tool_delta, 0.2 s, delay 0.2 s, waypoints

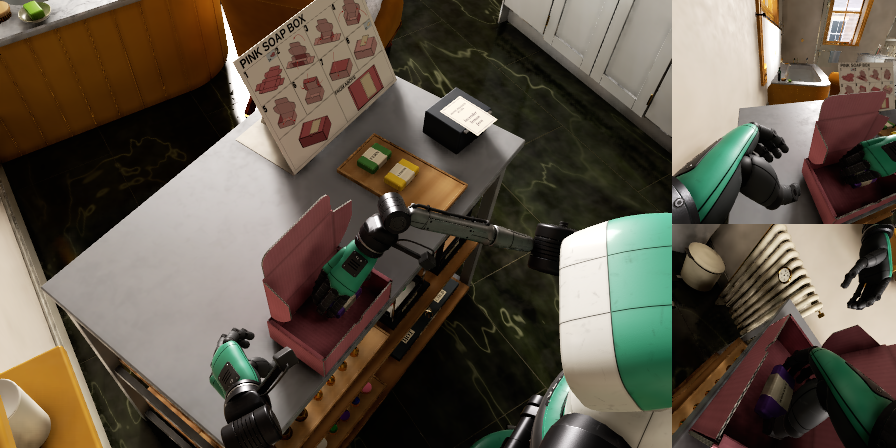R 0 1112 642, -22 96 16, -60 0 -80, 73, tips 15 2 125, 21 90 125, 4 90 126, -13 84 121, -27 83 111. L -132 975 461, 32 77 56, 80 10 -59, 47, tips 15 -16 125, 21 -78 125, 4 -78 126, -12 -78 122, -27 -80 109. Base. Camera 1904, -1 81 59, 100 1 0

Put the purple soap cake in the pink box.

R508499526500499499486t500517500i500489500m500493499r500500500l499503499 L499500500499500500499t500500500m500501500r500500500l499500500 B500500500
